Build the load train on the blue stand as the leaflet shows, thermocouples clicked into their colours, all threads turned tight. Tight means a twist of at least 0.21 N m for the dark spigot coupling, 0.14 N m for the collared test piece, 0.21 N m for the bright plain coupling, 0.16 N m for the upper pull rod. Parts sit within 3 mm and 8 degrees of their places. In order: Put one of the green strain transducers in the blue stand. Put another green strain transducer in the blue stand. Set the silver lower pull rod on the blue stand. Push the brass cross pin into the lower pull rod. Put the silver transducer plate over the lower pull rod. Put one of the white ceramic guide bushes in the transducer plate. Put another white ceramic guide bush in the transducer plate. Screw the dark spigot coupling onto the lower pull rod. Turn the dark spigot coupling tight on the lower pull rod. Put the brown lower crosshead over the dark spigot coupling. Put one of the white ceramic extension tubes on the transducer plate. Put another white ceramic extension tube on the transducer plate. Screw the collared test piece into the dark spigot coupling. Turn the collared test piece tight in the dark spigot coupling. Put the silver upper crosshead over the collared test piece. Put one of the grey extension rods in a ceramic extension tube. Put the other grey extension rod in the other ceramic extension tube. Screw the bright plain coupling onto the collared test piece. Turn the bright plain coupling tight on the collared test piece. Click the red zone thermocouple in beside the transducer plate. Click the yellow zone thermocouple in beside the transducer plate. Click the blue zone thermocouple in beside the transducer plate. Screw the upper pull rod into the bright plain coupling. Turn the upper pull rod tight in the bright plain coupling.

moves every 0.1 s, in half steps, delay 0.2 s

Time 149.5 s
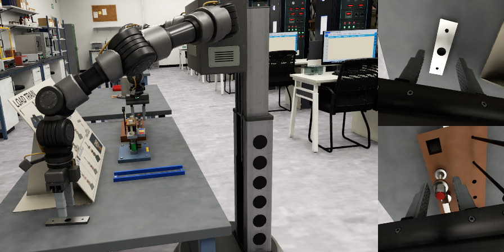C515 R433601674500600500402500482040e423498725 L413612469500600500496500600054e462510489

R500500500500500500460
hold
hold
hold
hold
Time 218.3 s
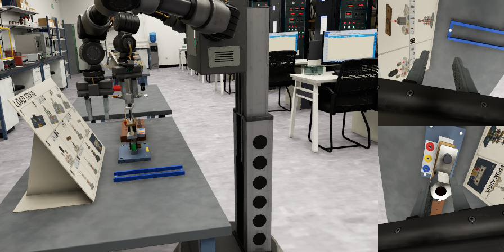C515 R436561607500600500412500452030e423458657 L422566539500600500599500512042e457468497

R502500499500624500500
R500500500500626500500e492518506
R500500500497626500500
R500500500498624501500
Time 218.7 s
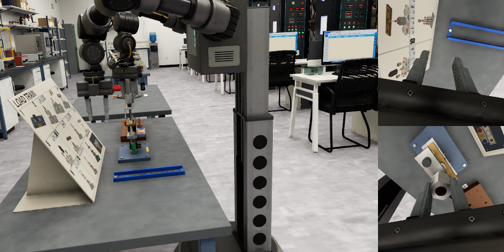C515 R436561607500600500408500538030e422462658 L422566539500600500599500512042e457468497

R500500500500622500500
R499500498500624500500e494516505
R500500500500626500500
R500500500498626501500e495514504
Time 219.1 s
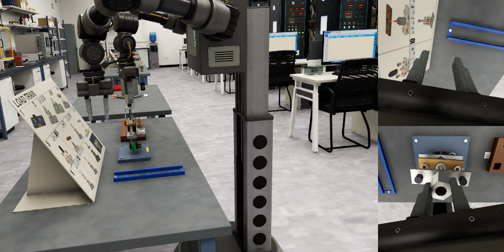C515 R436561607500600500471500596030e420466660 L422566539500600500599500512042e457468497

R500500500498626501500e502494499
R500500500500624500500
R500500500500624500500e498506501
R500500500500624500500e502496499
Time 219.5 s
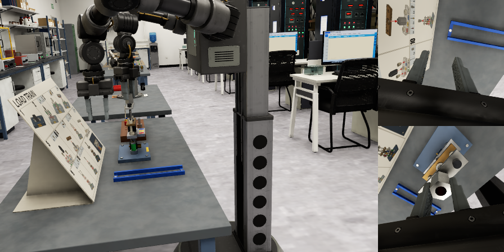C515 R436561607500600500557500582030e419468660 L422566539500600500599500512042e457468497

R498500501500624500500e505490496
R500500500500624500500
R501500502500622500500
R500500500500616500500e494516505
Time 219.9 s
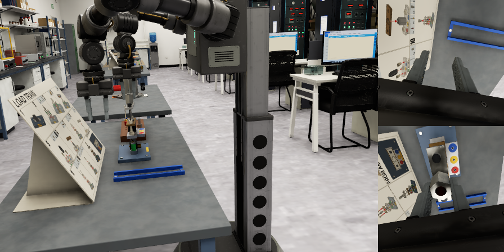C515 R436561607500600500598500518030e419467660 L422566539500600500599500512042e457468497

R500500500500604500500e503490497
R500500500500568500500e506480495
R501500502500530500512
R501500502500510500500
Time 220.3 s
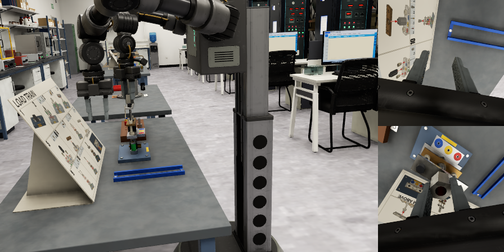C515 R436561607500600500576500435030e419469660 L421566540500600500599500512042e457468497

hold
hold
R500500500500490500500
R500500500500450500500
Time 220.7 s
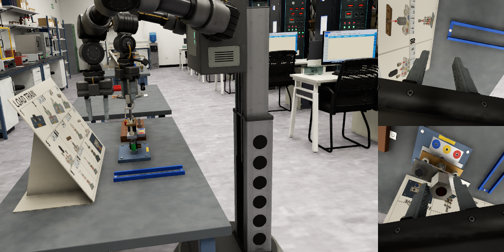C515 R436561607500600500571500429042e419467660 L421566539500600500599500512042e457468497

R500500500500406500500e506484495
R500500500500382500500
R500500500498374501500
R500500500498374501500e507478497
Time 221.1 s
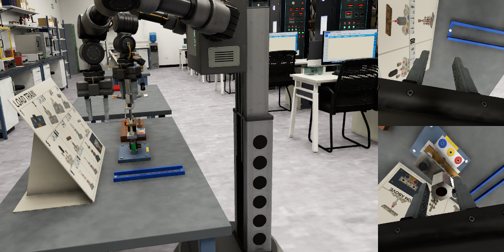C515 R436562607500600500594500467042e420466660 L422566539500600500599500512042e457468497

R500498500500374500500
R501498502501376502500
R500500500500376500500e509480492
R500500500500376500500
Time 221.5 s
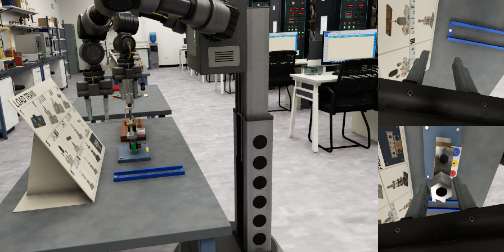C515 R436561607500600500584500554042e421462659 L422566539500600500599500512042e457468497

R500498500498376501500
R501500502498376501500e511480491
R500500500500376500500
R500500500501376502500
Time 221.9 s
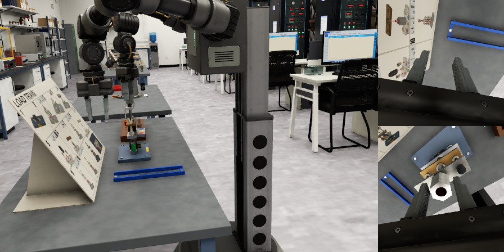C515 R436561607500600500523500597042e423458657 L422566539500600500599500512042e457468497

R500500500500376500500
R500498500500376500500e514478492
R500498500500374500500
R501500502498376501500
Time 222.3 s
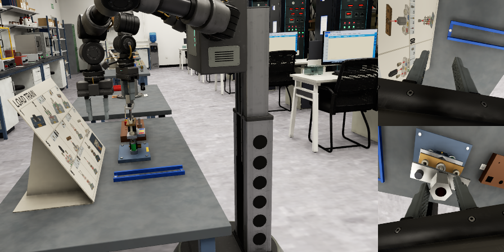C515 R436562607500600500439500579042e425454655 L422566539500600500599500512042e456468497

R501500502498376501500e514482489
R500500500500376500500
R500500500500376500500e505494496
R500500500500376500500
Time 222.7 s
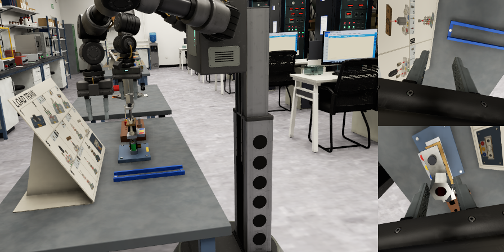C515 R436562607500600499400500501042e428450653 L422566539500600500599500512042e457468497

R498500501500378500500
R498500501500394500500e497504503
R502498499500412500500e491512508
R502500499500446500500
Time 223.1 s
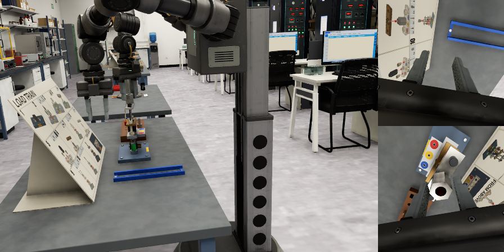C515 R435562607500600500444500417042e430448652 L422566539500600500599500512042e457468497

R500500500500476500460
R500500500500494500460
R501498502500498500460
R501500502500500500465
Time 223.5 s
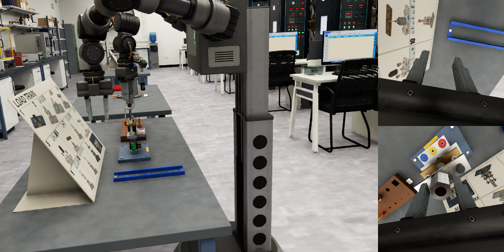C515 R436562607500600500474500403041e429450653 L422566539500600500599500512042e457468497

hold
R500500500
R500500500500508500500
R500500500500550500500
R500500500500596500500
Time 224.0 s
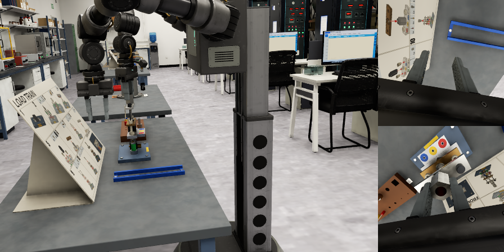C515 R436562607500600500475500403030e429450653 L422566539500600500599500512042e457468497

R500500500500620500500
R500500500500624500500e489516509
R500500500500624500500
R500500500500624500500
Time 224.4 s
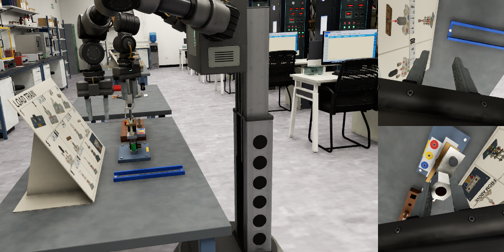C515 R436562607500600500435500424030e427453654 L422566539500600500599500512042e457468497

R500500500500624500500
R500500500500624500500e491516508
R500500500500624500500
R500500500500626500500
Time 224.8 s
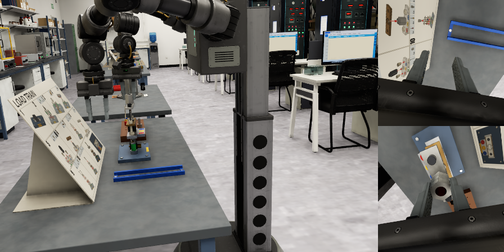C515 R436562607500600500401500514030e424457656 L422566539500600500599500512042e457468497

R500500500500626500500e489518509
R500500500500624500500
R500500500500624500500
R500500500500626500500e492518509
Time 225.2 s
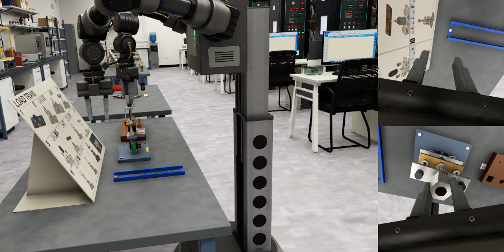C515 R436562607500600500449500586030e422460658 L422566539500600500599500512042e457468497

R500500500500626500500
R500500500500624500500
R500500500498624501500e492518506
R500500500498624501500
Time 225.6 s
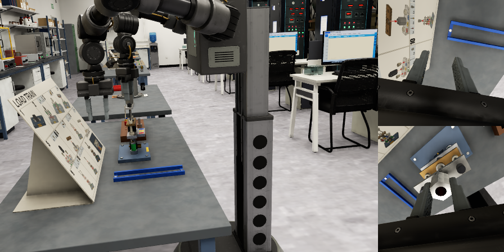C515 R436562607500600500535500594030e421464659 L422566539500600500599500512042e457468497

R500500500500624500500
R500500500500624500500e500500500
R500500500498624501500e503488500
R501498502498624501500
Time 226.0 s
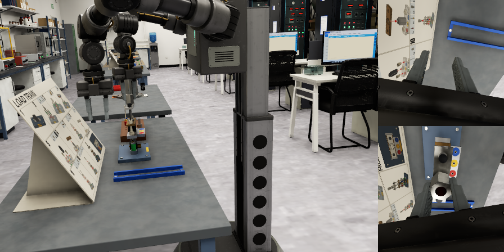C515 R436562607500600500595500531030e419469660 L422566539500600500599500512042e457468497

R500498500500608500500
R500498500500588500500e497508503
R500498500498554501500
R501498502498524501500
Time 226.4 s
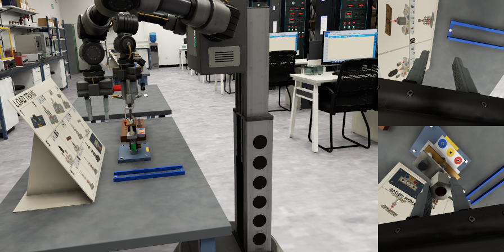C515 R436562607500600500590500457030e419469660 L422566539500600500599500512042e457468497

hold
hold
R500498500500500500500
hold
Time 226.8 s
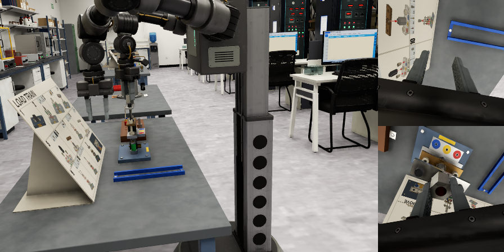C515 R436562607500600500571500430030e419470661 L422566539500600500599500512042e457468497

R500498500500500500512
hold
hold
hold
R500500500500474500500
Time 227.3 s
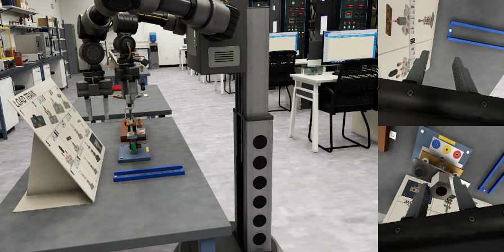C515 R436562607500600500571500430042e419470660 L422566539500600500599500512042e457468497

R500500500500426500500
R500500500498390501500e506484495
R501500502498376501500
R501500502500376500500
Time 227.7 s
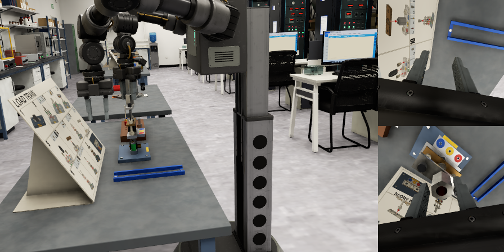C515 R436562607500600500590500457042e419469660 L422566539500600500599500512042e457468497

R501500502501374502500e508478494
R502500499500374500500
R500500500500376500500
R500500500500376500500e509478492
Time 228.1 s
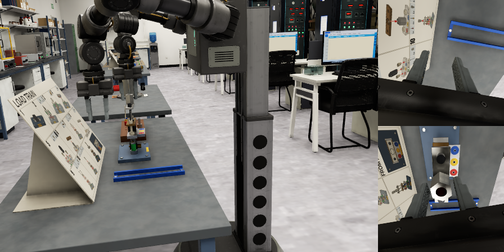C515 R436562607500600500594500533042e420465660 L422566539500600500599500512042e457468497

R500498500498376501500
R500498500498376501500
R501500502501376502500e509480492
R500500500501376502500
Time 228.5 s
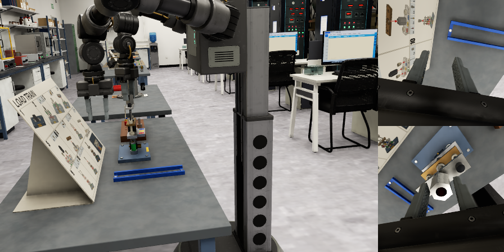C515 R436562607500600500533500594042e422461658 L422566539500600500599500512042e457468497

R500500500500376500500e512478490
R498498501500374500500
R500498500500374500500
R500500500500376500500e511480491
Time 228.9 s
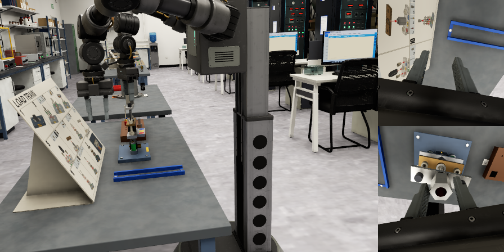C515 R436562607500600500438500579042e424457656 L422566539500600500599500512042e457468497

R500500500498378501500
R501500502500376500500
R500500500500376500500e514480489
R500500500500376500500
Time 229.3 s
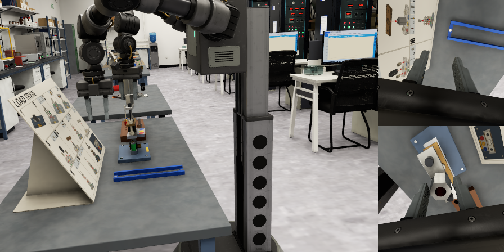C515 R436562607500600500400500501042e427453654 L422566539500600500599500512042e457468497

R500498500500376500500
R500498500500384500500e498502504
R500500500500402500500
R498500501500430500500
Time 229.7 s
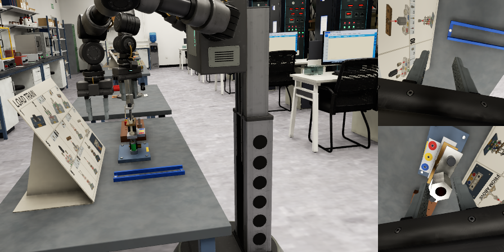C515 R436562607500600500436500423042e429449652 L422566539500600500599500512042e457468497

R500500500500462500500
R501500502500486500460
R501500502500496500460
R500500500500500500460
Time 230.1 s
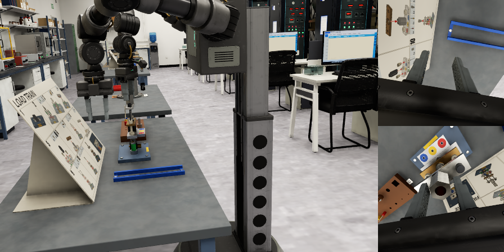C515 R436562607500600500474500403042e429449652 L422566539500600500599500512042e457468497

R500500500500500500462
hold
hold
R500500500500528500500
R500500500500574500500
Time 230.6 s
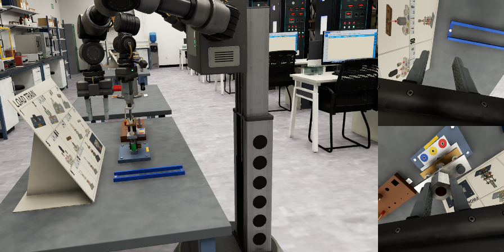C515 R436562607500600500475500403030e429449652 L422566539500600500599500512042e457468497

R500500500500610500500
R500500500500622500500e488516510
R500500500500624500500
R500500500500626500500
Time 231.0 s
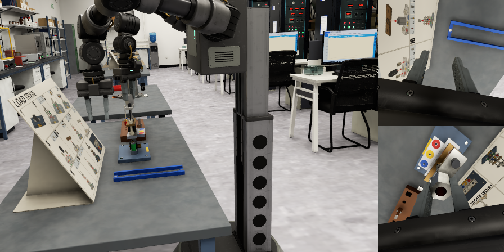C515 R436562607500600500435500424030e427452654 L422566539500600500599500512042e457468497

R500500500500624500500e487516513
R500500500500624500500
R500500500500626500500
R500500500500624500500e489518509
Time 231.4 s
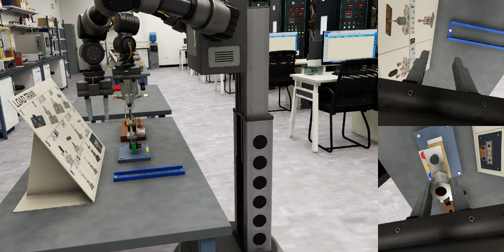C515 R436562607500600500400500502030e425455656 L422566539500600500599500512042e457468497

R500500500500624500500
R500500500500624500500
R500500500500624500500e490516510
R500500500500624500500
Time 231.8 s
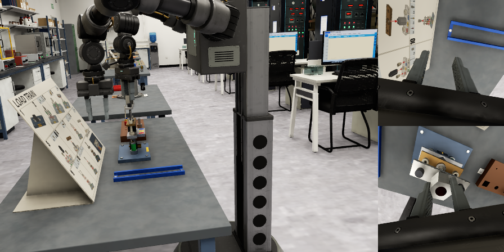C515 R436562607500600500440500580030e423459657 L422566539500600500599500512042e457468497

R500500500500624500500
R500500500498624501500e492516509
R500500500500624500500
R500500500500626500500
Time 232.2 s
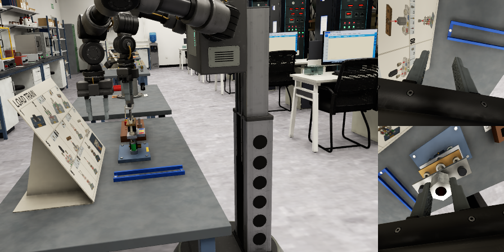C515 R436562607500600500513500599030e421464659 L422566539500600500599500512042e457468497

R500500500500624500500e492520506
R500500500498624501500
R500500500498624501500e495510507
R500500500500626500500e503492497
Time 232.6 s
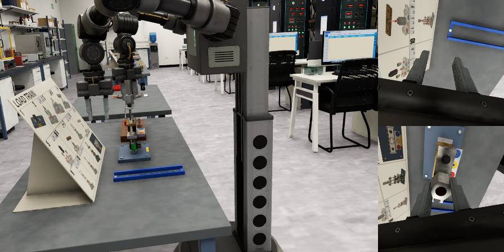C515 R436562607500600500586500552030e419468660 L422566539500600500599500512042e457468497

R500500500500618500500
R500500500498598501500e498502504
R500498500498570501500
R500498500500538500500
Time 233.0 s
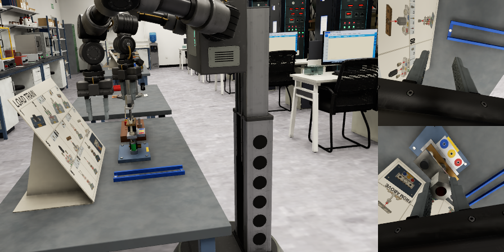C515 R436562607500600500590500457030e419468660 L422566539500600500599500512042e457468497

R500498500500514500500
hold
hold
R500498500498500501500
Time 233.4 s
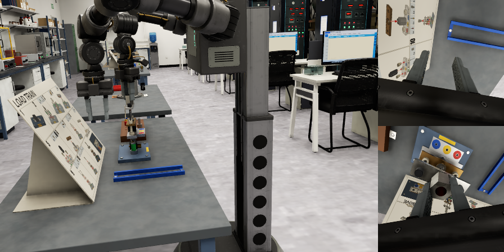C515 R436562607500600500571500430030e419469660 L421566539500600500599500512042e457468497

R500498500498500501512
hold
hold
R501500502500500500500
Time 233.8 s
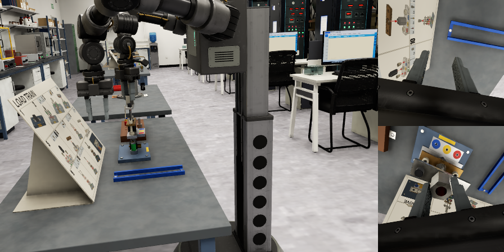C515 R436562607500600500571500430040e419469660 L422566539500600500599500512042e457468497

R501500502500492500500
R500500500500450500500
R500500500500406500500
R500500500500382500500e508480494
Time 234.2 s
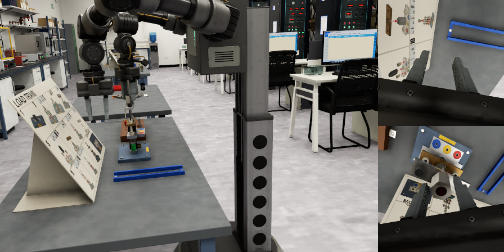C515 R436562607500600500572500431042e419469660 L422566539500600500599500512042e457468497

R500500500500376500500
R501500502501374502500
R501500502501376502500e506478495
R500498500498376501500
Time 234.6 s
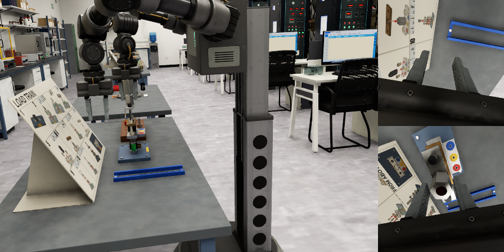C515 R436562607500600500599500511042e420466660 L422566539500600500599500512042e457468497

R500500500500376500500
R500500500500376500500e509478492
R500500500500376500500
R501498502500376500500
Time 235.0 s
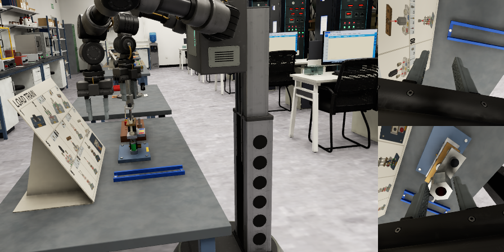C515 R436562607500600500553500585042e421462658 L422566539500600500599500512042e457468497

R501500502500376500500e511478494
R500500500498376501500
R498500501498376501500
R500498500500376500500e512480490
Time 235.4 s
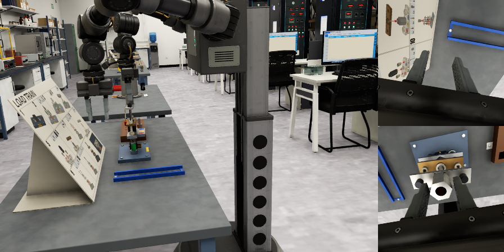C515 R436562607500600500468500595042e424458657 L422566539500600500599500512042e456468497

R500500500500376500500
R500498500498374501500
R500500500500376500500e514480489
R500500500501376502500
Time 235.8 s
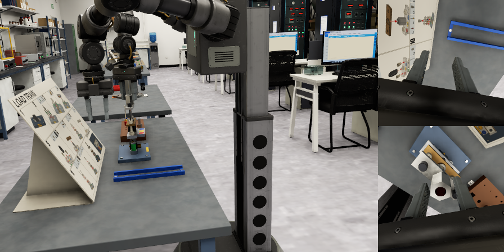C515 R436562607500600500406500534042e426454655 L422566539500600500599500512042e457468497

R500500500500376500500
R500498500500378500500
R500498500500380500500e498498501
R501500502500392500500
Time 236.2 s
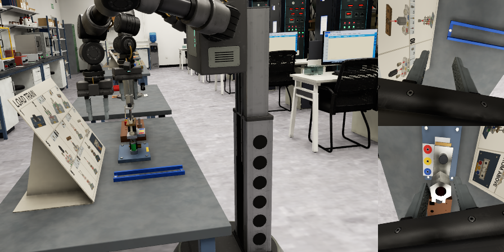C515 R436562607500600500415500448042e429450652 L422566539500600500599500512042e457468497

R498500501500412500500
R500500500500446500500
R500500500500476500460
R502500499500494500460
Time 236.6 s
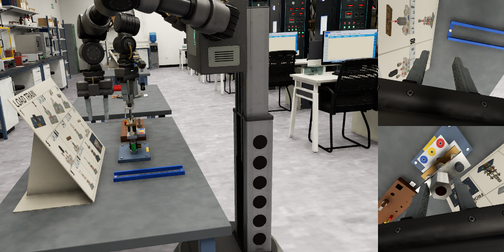C515 R435562607500600500469500405042e429449652 L421566540500600500599500512042e456468497

R500500500500500500460
hold
R501500502500500500470
hold
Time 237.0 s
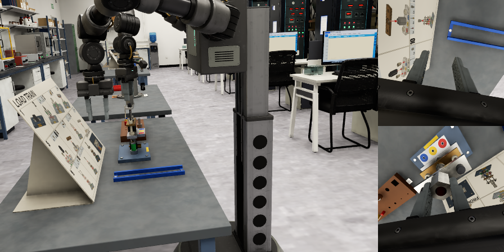C515 R436562607500600500474500403030e430449652 L422566539500600500599500512042e456468497

R500500500500508500500
R500500500500550500500
R500500500500594500500e490512510
R500500500500618500500
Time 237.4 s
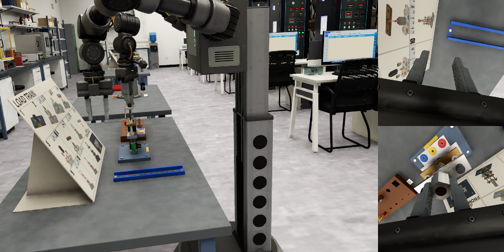C515 R436562607500600500469500405030e429449652 L422566539500600500599500512042e456468497

R500500500500624500500
R500500500500624500500e488516510
R500500500500624500500
R500500500500624500500
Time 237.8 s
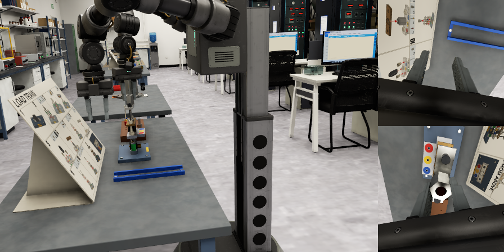C515 R436562607500600500409500460030e427453654 L422566539500600500599500512042e457468497

R500500500500626500500e489518509
R500500500498624501500
R500500500498626501500
R500500500500624500500
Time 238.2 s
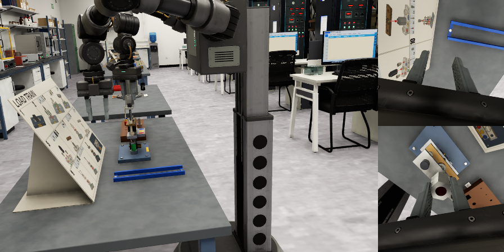C515 R436562607500600500406500535030e425456656 L422566539500600500599500512042e457468497

R500500500499624498500e492516509
R500500500498626501500
R500500500500624500500
R500500500500624500500
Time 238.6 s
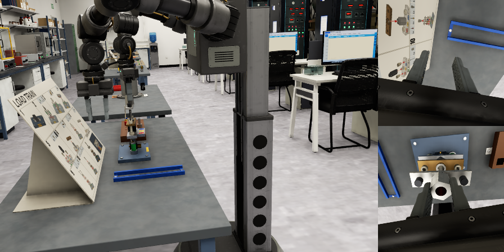C515 R436562607500600500480500598030e422460658 L422566539500600500599500512042e457468497

R500500500500624500500e492518506
R500500500498624501500
R500500500498624501500
R500500500500624500500e492518506
